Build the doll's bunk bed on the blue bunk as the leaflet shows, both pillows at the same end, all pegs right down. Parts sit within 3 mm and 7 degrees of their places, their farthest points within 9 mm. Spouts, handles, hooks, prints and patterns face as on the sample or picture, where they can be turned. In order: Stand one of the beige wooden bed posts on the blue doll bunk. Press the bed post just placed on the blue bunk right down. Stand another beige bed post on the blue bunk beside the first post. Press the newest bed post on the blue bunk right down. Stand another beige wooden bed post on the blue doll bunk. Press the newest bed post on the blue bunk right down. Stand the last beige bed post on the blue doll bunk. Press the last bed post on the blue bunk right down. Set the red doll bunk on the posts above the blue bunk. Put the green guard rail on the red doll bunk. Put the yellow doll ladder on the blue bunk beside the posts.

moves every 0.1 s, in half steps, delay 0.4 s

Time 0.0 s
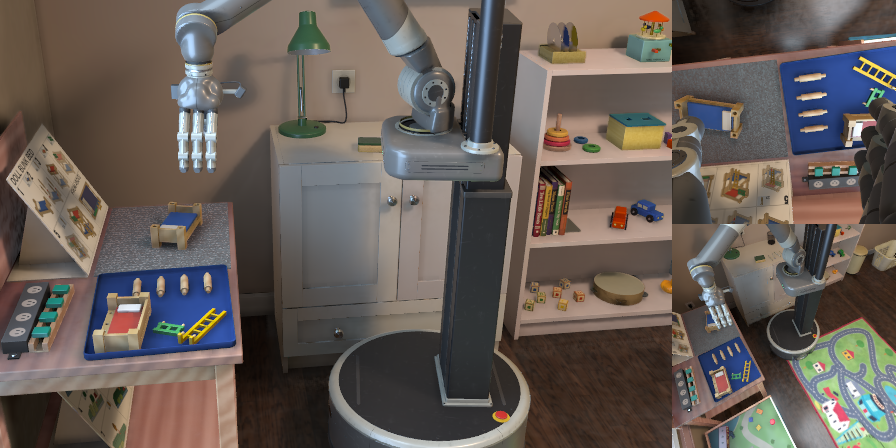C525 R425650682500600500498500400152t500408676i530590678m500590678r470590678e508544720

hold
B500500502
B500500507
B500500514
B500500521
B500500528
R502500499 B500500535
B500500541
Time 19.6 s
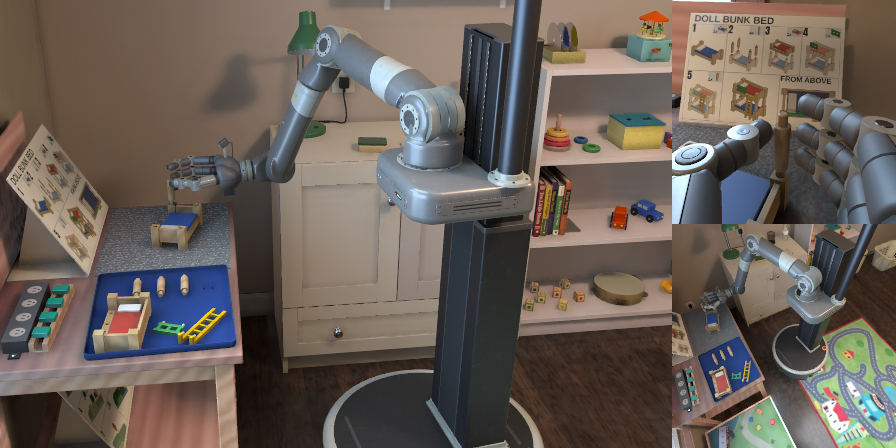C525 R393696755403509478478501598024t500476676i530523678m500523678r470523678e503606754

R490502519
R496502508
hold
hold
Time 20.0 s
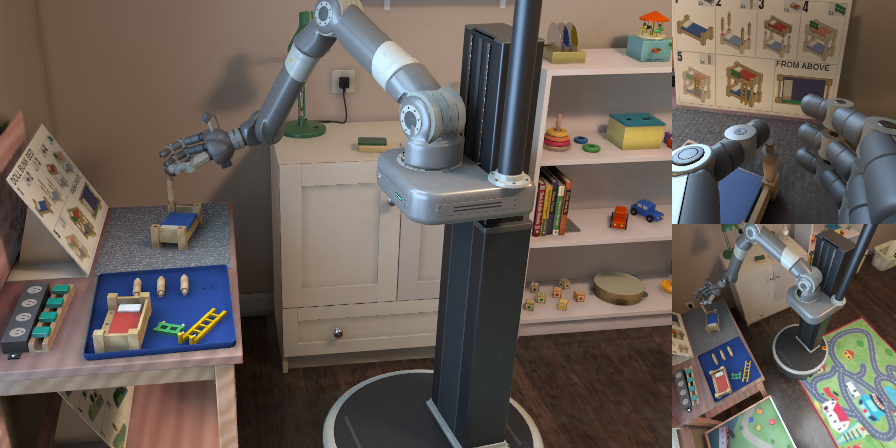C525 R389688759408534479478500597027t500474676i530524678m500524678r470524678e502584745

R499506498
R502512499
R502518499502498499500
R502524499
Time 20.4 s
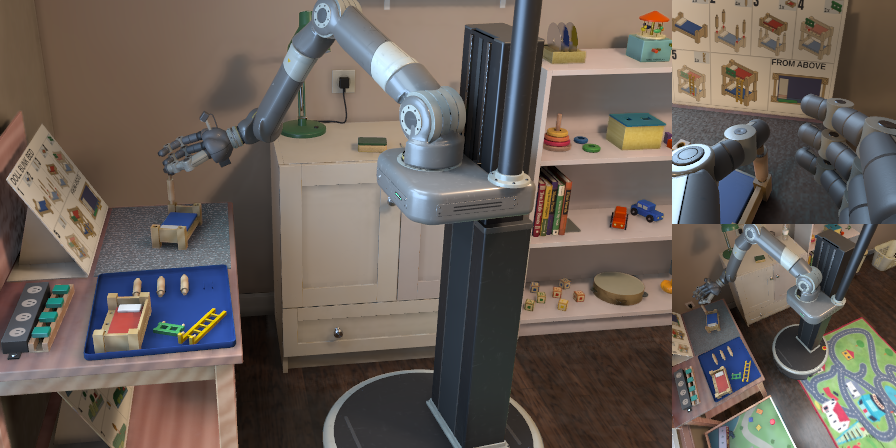C525 R388688761408534479477500597028t500474676i530524678m500525678r470524678e501585744

R502528499
R500530500
R500526500t500499500
R503528500502500499500
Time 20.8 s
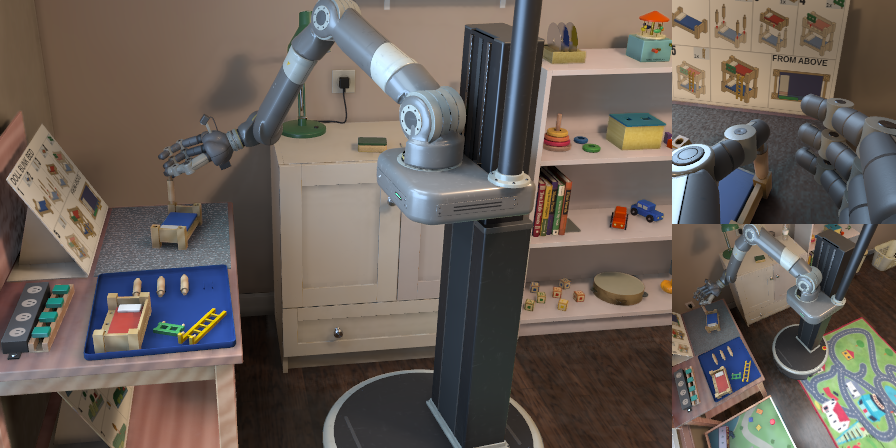C525 R388691760409534478477500597027t500474676i530524678m500525678r470524678e501587745

hold
hold
R503502500
R504480499t500498501
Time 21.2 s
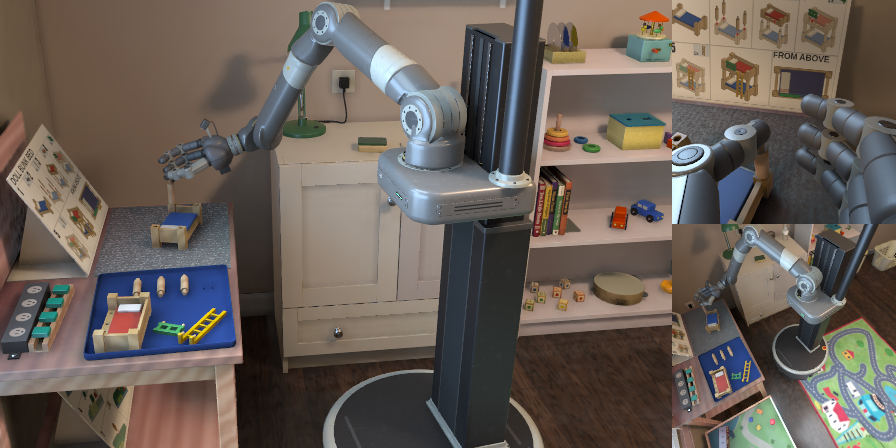C525 R388694760408533478477501597027t500474675i530524678m500525678r470524678e500590746

R508470494506498498500
R516466485510492497500t500499501
R523464458516482492500t500501500
R524462431523472484500t500501500
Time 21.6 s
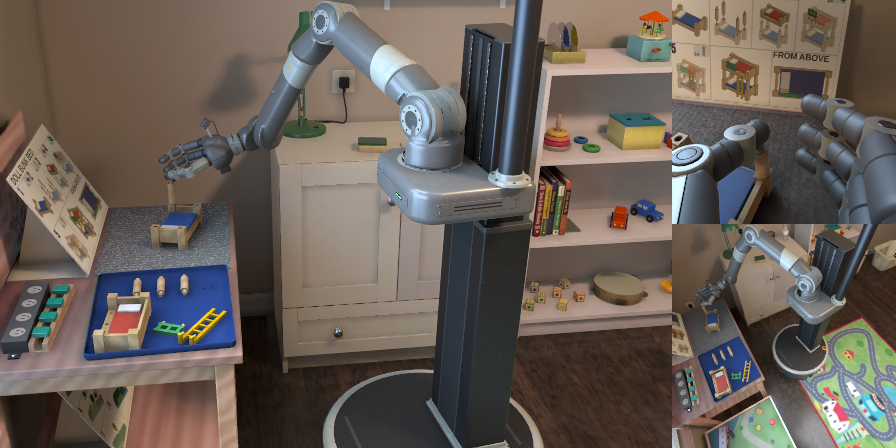C525 R389693760409534478477501597028t500473675i530524678m500525678r470524678e500590746

R519472402532462479500
R509486382538456474500
R503502371540452473500
R502510369541452472500
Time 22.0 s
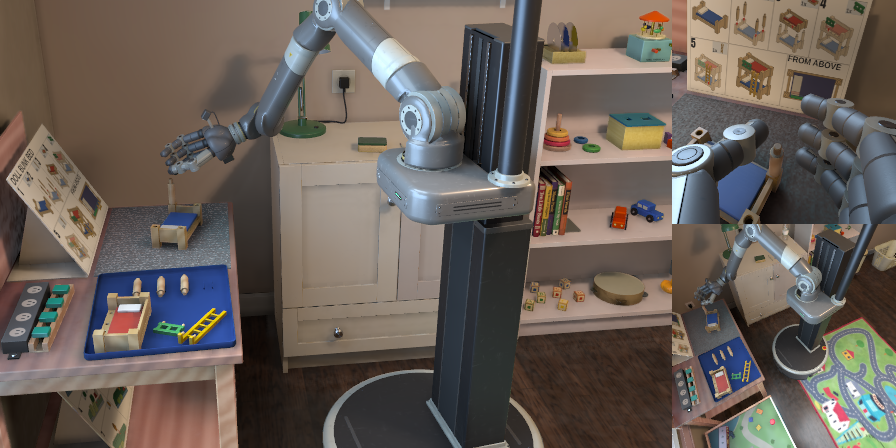C525 R392686754413540473468494594029t500473676i530524678m500525678r470524678e502580742

R506516374540452473500
R509520374540454473500e464474405
R512526379540456473500e472484417
R516530384538456474500e472492425
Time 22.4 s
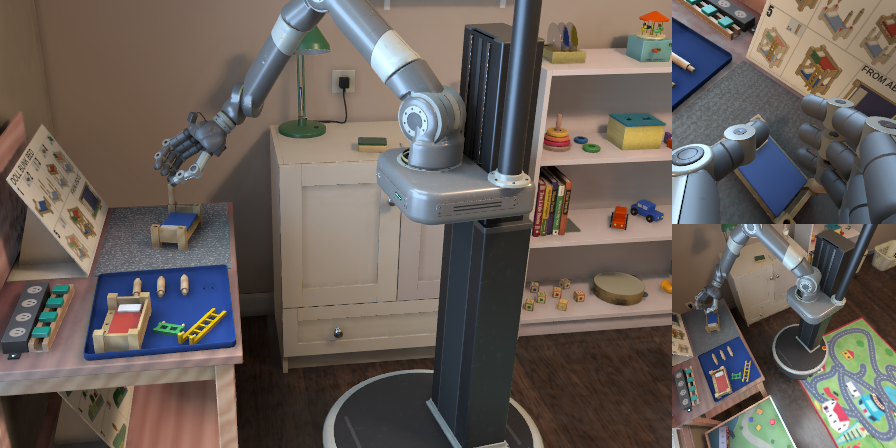C525 R395684728433564462437478574028t500473676i530524678m500525678r470524678e498566725

R520534386537456475500e470500422
R526540383537458475500e465506415
R530550385537458475500e461516413
R536558389537458475500e459528415
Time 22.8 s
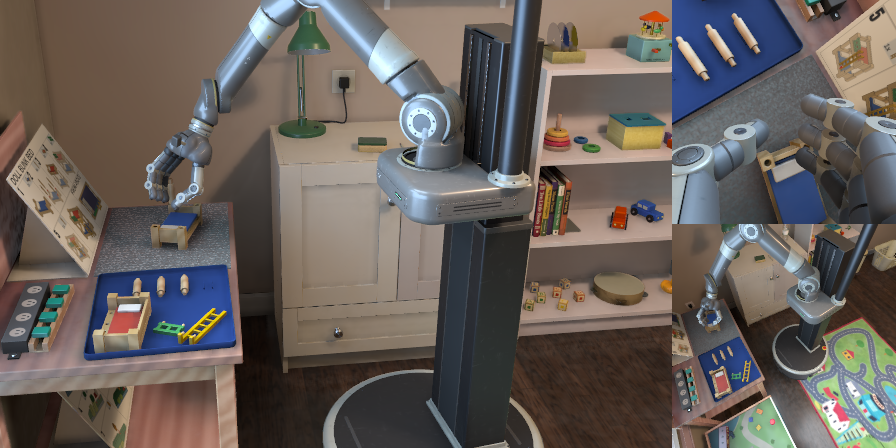C525 R398690701461586466412476541028t500473676i530524678m500525678r470524678e491560706

R537568403534464478500e457538416
R534576421527470483500
R525566446518478488500
R517548470511488491500
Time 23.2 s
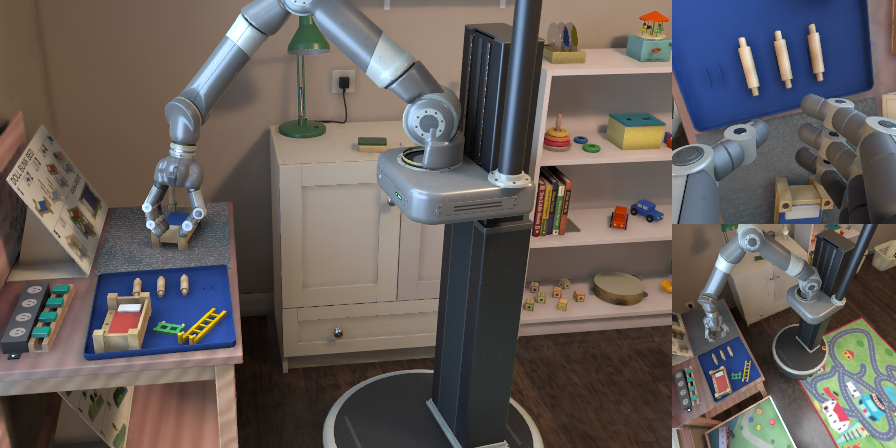C525 R404700677486598483401487505028t500473676i530524678m500525678r470524678e484561689

R508526488
hold
hold
hold
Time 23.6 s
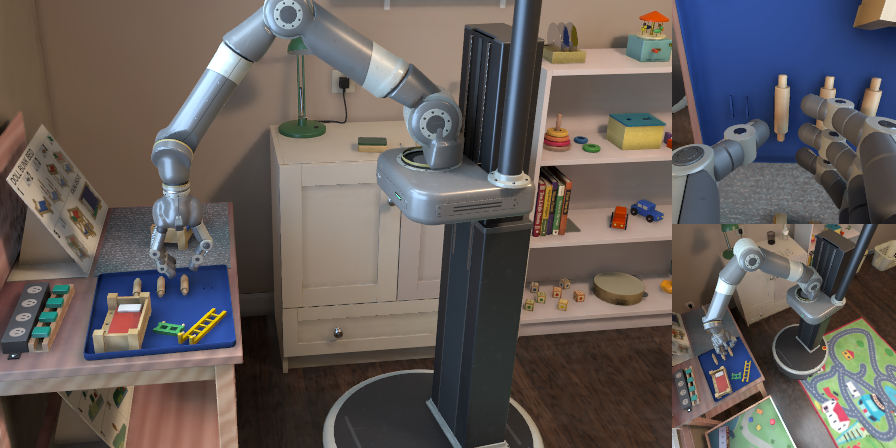C525 R411714662500600499401500483028t500473676i530524678m500525678r470524678e475569672

R500500500
R500506500
R500522500500498500500
R500538500
R500536500
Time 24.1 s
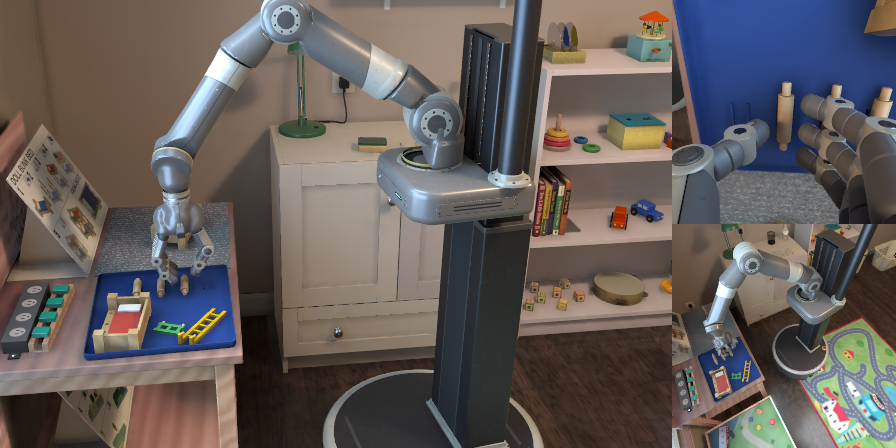C525 R412717661501600500401501483028t500473676i530524678m500525678r470524678e474572669

R500522500
R500510500
hold
Rr500501500
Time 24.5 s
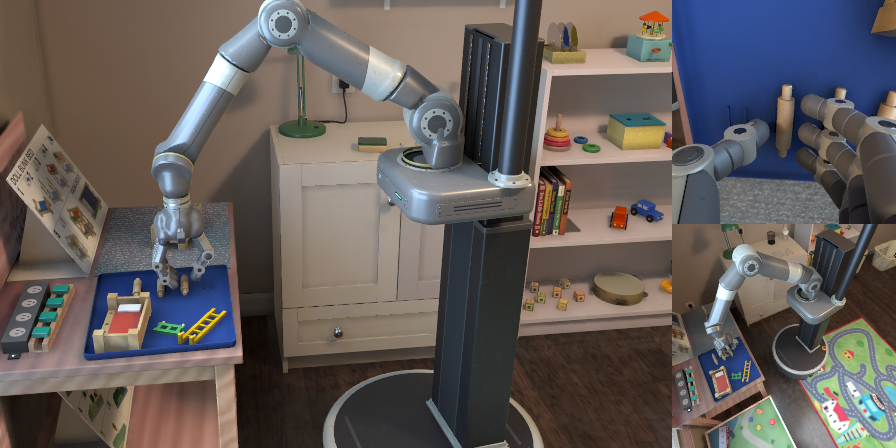C525 R412721661501600500402501482028t500473676i530524678m500525678r470524678e472575669

hold
Rt500506500i500495500m500495500r500496500
hold
R501506502
Rt500506500i500495500m500495500r500496500
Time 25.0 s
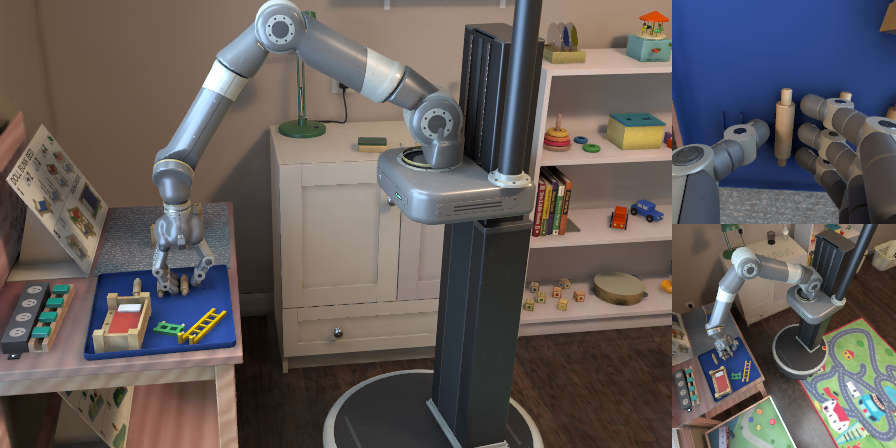C525 R411724661501600500402501482028t500473676i530524678m500524678r470524678e471577669

Rt500506500i500495500m500495500r500496500
Rt500506500i500495500r500496500
Rt500506500i500501500m500501500r500495500
Rt500502499i500499499m500499499r500501500
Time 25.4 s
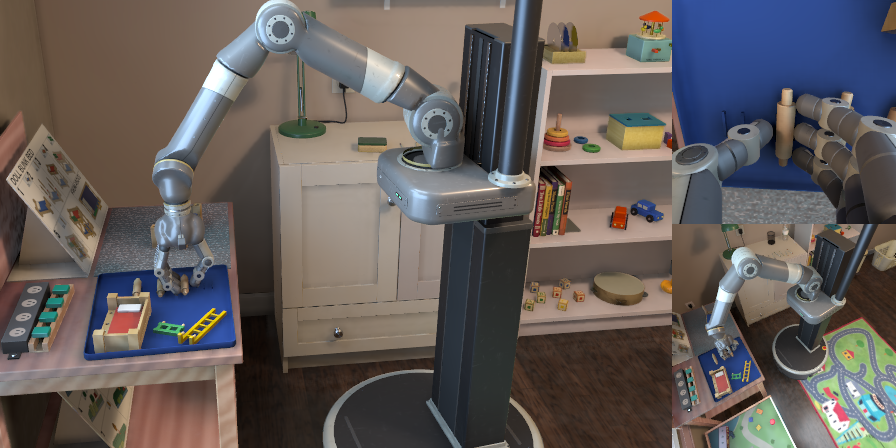C525 R412724661501600500402501482020t500477676i530520678m500520678r470520678e471577669

Rt500504498i500497499m500497499r500499499
Rt500506497i500494498m500495498r500497498
R500504500m500495499
R503496500t500507498r500497499
R503484500i500496499
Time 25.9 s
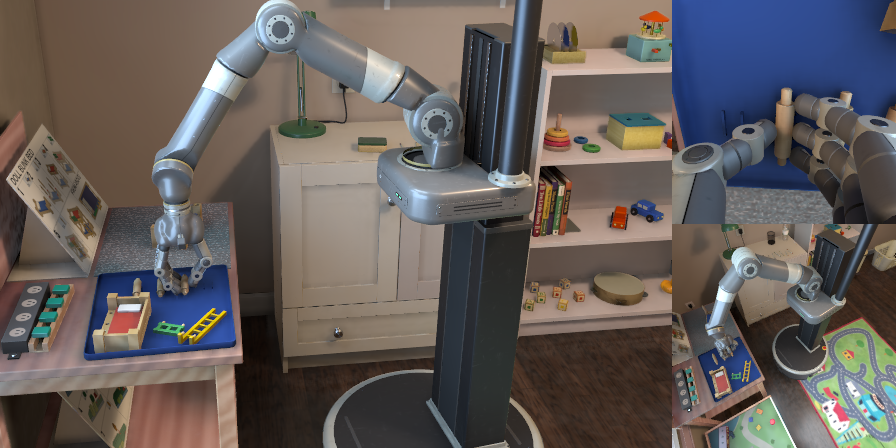C525 R411724661501600500402501482015t500481677i530519678m500519678r470518678e471577669

R500468500
R500464500
R500476500
hold
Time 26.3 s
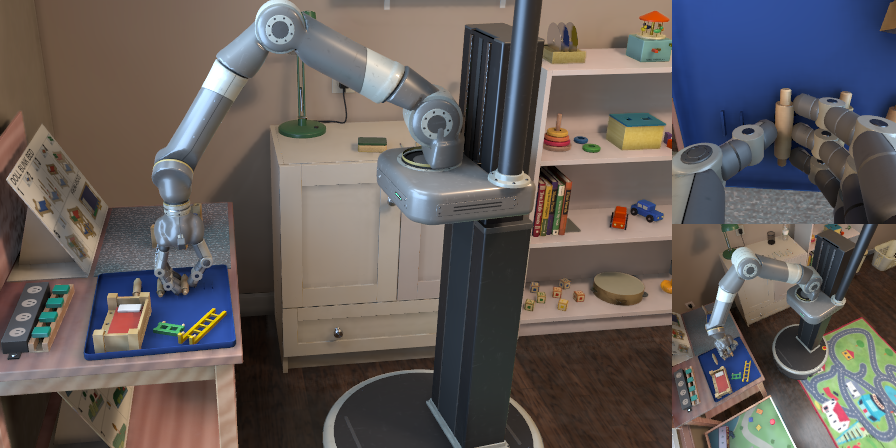C525 R411723661501600500402501482013t500481676i530517678m500517678r470517677e471576669

hold
R500498500
R500482503500502500500
R499460506497504500500
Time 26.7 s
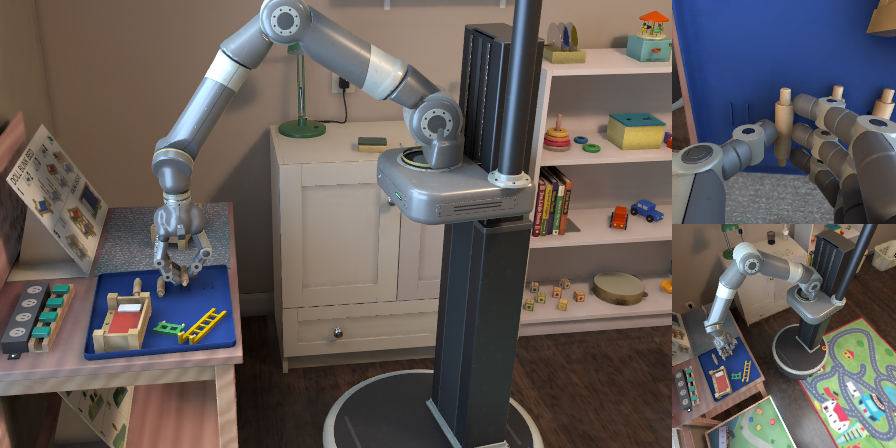C525 R412717661501600500402501482013t500481676i530517678m500517678r470517678e473572669

R500428518492508499500
R501404536485514497500
R500396557475524497500
R499404575465534498500
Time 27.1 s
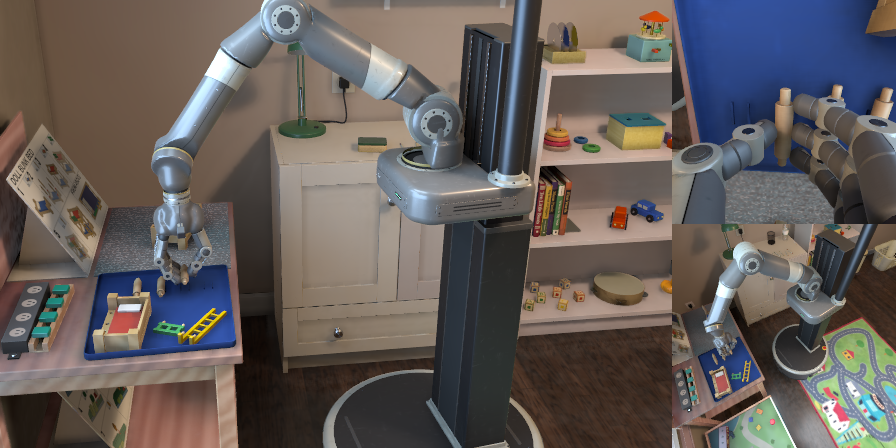C525 R412716661501600500402501482013t500481676i530517678m500517678r470517678e474571670

R500420592457540501500e547470593
R502436604451546504500e539480577
R502454604449548508500e530492568
R499470604452546514500e525504575
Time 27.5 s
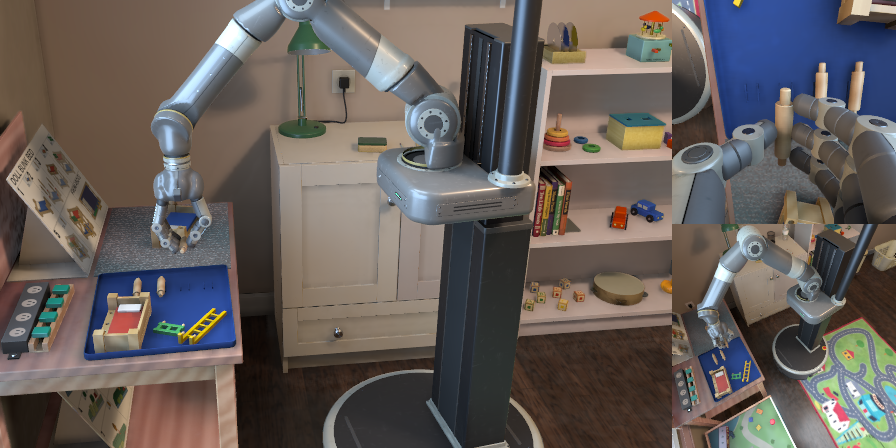C525 R412697668501599489400500494013t500481676i530517678m500517678r470517678e483561680

R502484604453546518500e525514585
R505494604454548522500e528522598
R503506606456548525500
R503516606457550530500
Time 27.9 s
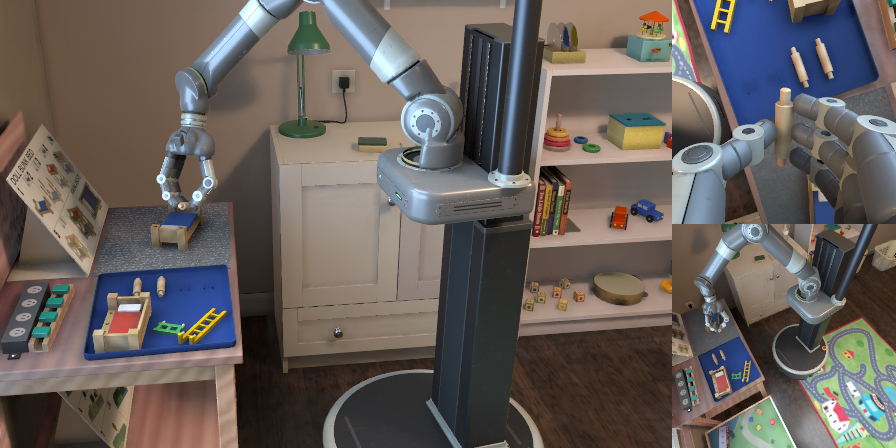C525 R412682688489590458404500526013t500481676i530517678m500517678r470517678e492555697

R504524603461550534500
R504532603463550537500
R501540600469550541500
R500552598473550543500
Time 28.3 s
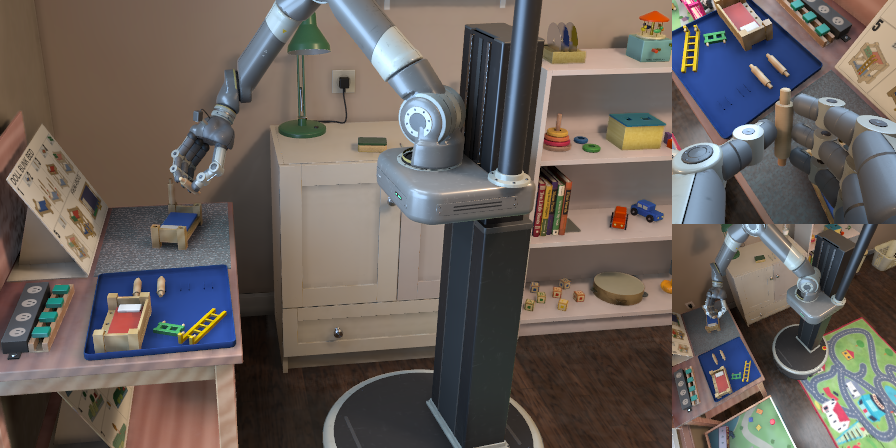C525 R412680710458568440418500558013t500481676i530517678m500517678r470517678e498560717

R498562589477546542500e538632598
R493570578482542538500e507638566
R491568559487534531500e486624537
R493558536494524521500e491596523
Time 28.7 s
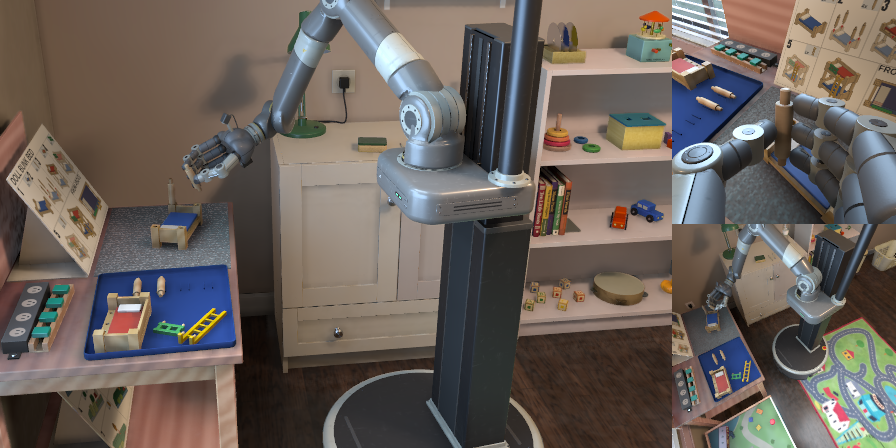C525 R411685732422536448444500583013t500481676i530517678m500517678r470517678e507575742

R495538519496514511500
hold
hold
hold
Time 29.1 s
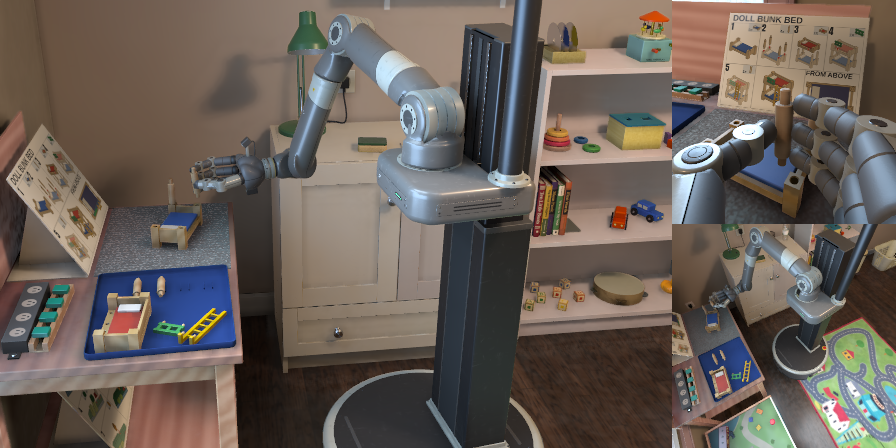C525 R410698750405506471471501596013t500481676i530517678m500517678r470517678e510602757

hold
R502504499501502502500
R502506499
R502506499
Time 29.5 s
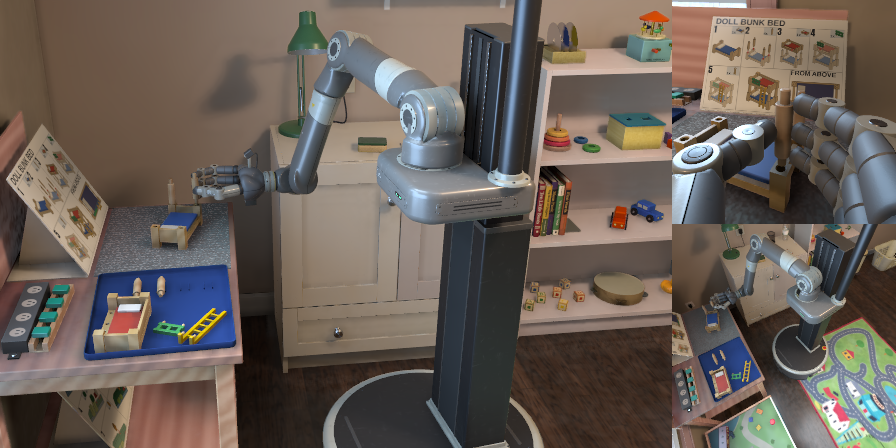C525 R409703753403501477477501597013t500481676i530517678m500517678r470517678e510610759

R500504500
R500504500
R500506500
hold
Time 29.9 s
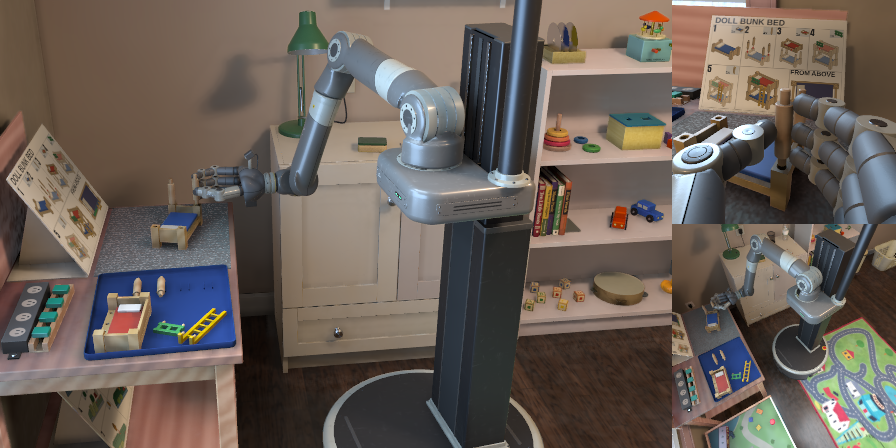C525 R409703752403500477477501597013t500481676i530517678m500517678r470517678e510611759

hold
hold
Rt500503499i500498500m500498500r500499500
R502502499t500499500i500499500m500499500r500499500
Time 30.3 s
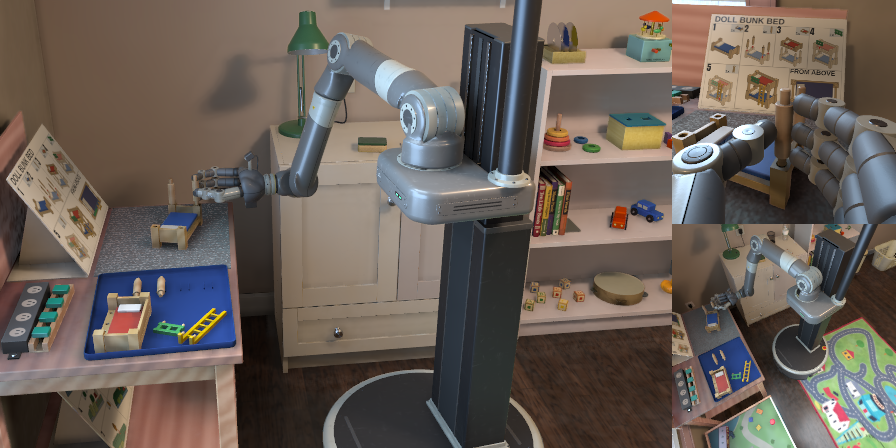C525 R409704753403500477477500597013t500481676i530517678m500517678r470517678e510612759

R502500499t500498500i500502500m500501500r500502500
R503494500t500497500i500503500m500503500r500503500
R507480502t500496500i500505500m500504500r500504500
R510464502500500497500t500494500i500506500m500506500r500506500
R504448505505500483500r500504500e514416486
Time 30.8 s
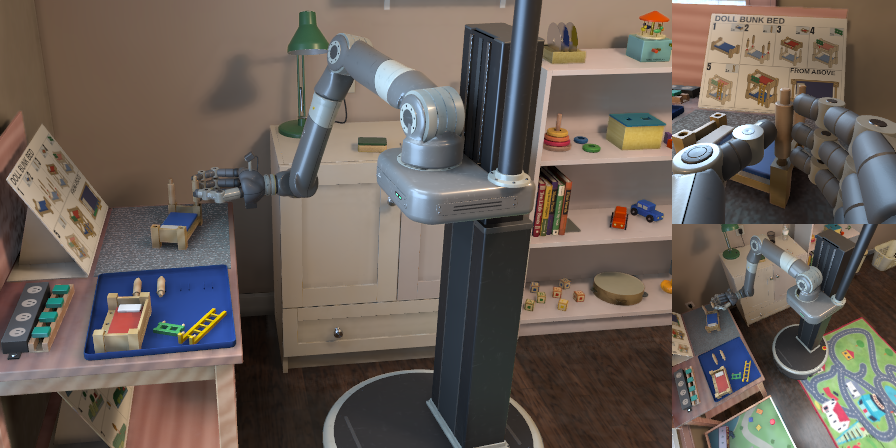C525 R409705752403500478478500597014t500481676i530517678m500517679r470518678e510612759

R497438503509498470500e519382472
R492440506510498461500e506370451
R483452514510500458500e487380433
R477472519509500470500
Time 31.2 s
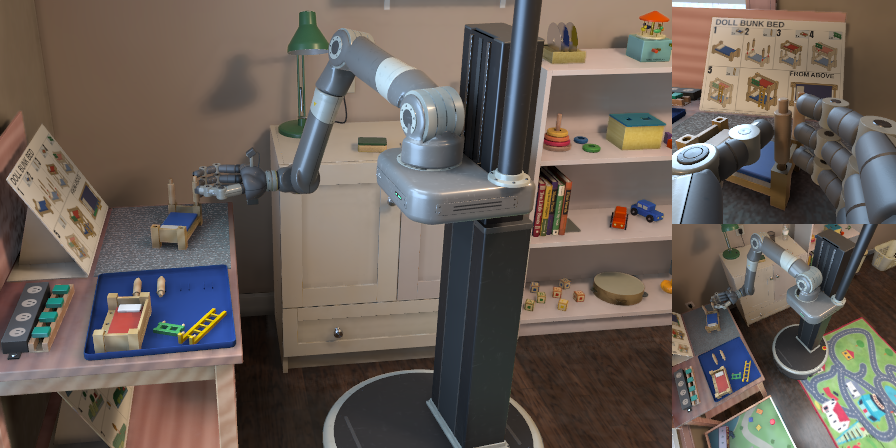C525 R411701753403501478478501597021t500476676i530521678m500521678r470522678e511607759

R479492522504500486500
R488502520
hold
hold
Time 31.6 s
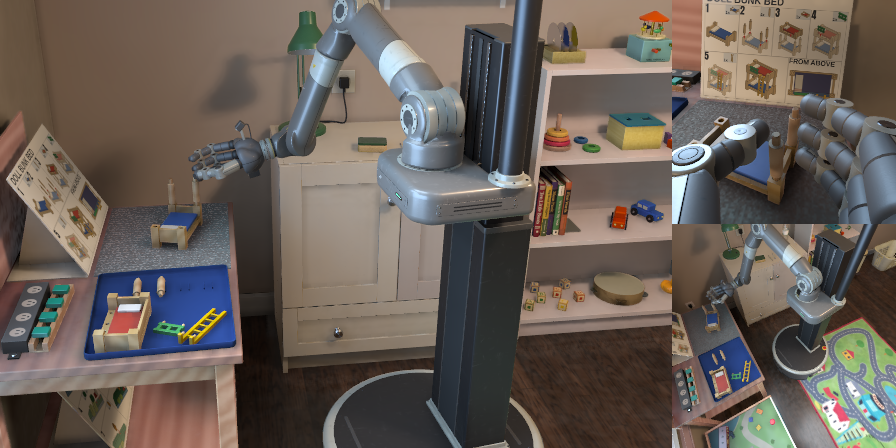C525 R409689755407528478477500597027t500473676i530524678m500524678r470524678e512582749

hold
R500502500
hold
R500502497
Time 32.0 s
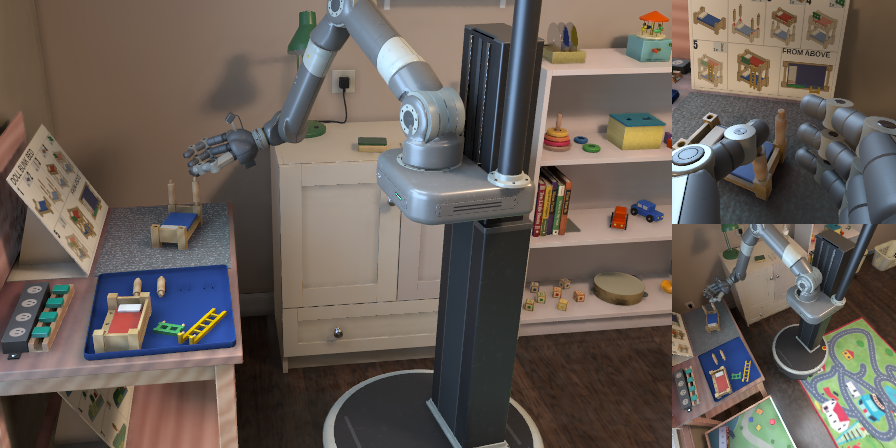C525 R406689758408534479477500597028t500473676i530524678m500524678r470524678e510579747

R500508497
R502514499
R501520502
R501524502
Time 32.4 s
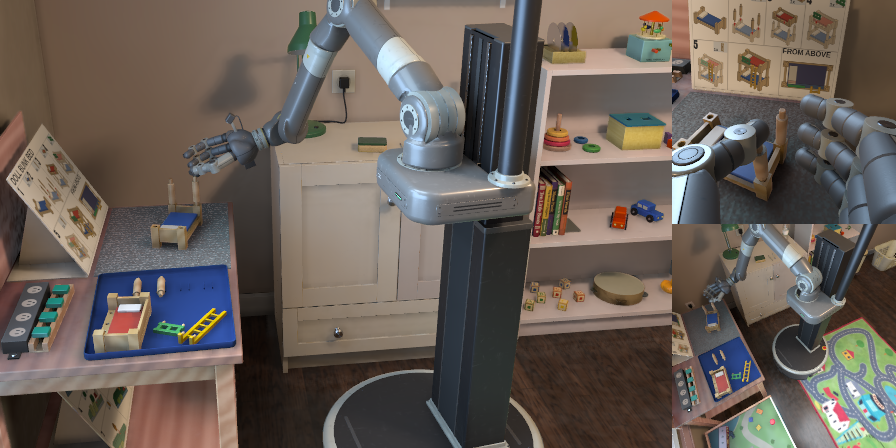C525 R406689758408534479477500597028t500473676i530524678m500524678r470524678e510579747

R501528502502500499500
R500528500t500500499
R502524499
R502528499
